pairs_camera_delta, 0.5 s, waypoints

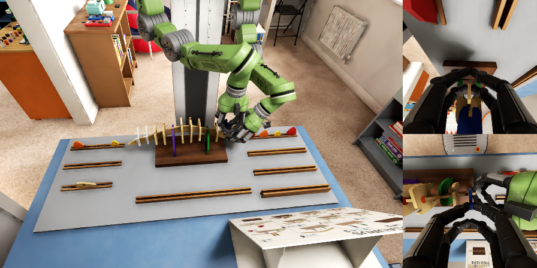R 94 -25 742, -6 68 73, 99 -5 12, 0, tips 18 -5 146, 18 10 146, -18 4 145, -18 -5 145. L 117 14 831, -60 59 54, 12 73 -67, 0, tips 18 7 146, 18 -6 146, -18 -10 146, -18 9 146. Base. Camera 698, 4 -68 -74

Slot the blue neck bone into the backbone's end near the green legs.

R: position x=-2 y=+2 z=+3 rotation rx=+2.1 ry=-0.1 rz=+1.9 thumb thumb_x=+1 thumb_y=+26 thumb_z=-17 index index_x=+1 index_y=-39 index_z=-27 middle middle_x=+0 middle_y=-34 middle_z=-25 ring ring_x=+0 ring_y=+34 ring_z=-24 | L: position x=+0 y=+0 z=+0 thumb thumb_x=+0 thumb_y=-3 thumb_z=-1 index index_x=+0 index_y=+3 index_z=-2 middle middle_x=+0 middle_y=+5 middle_z=-2 ring ring_x=+0 ring_y=-6 ring_z=-2 | base forward=+0 left=+0 turn_left=+0.0
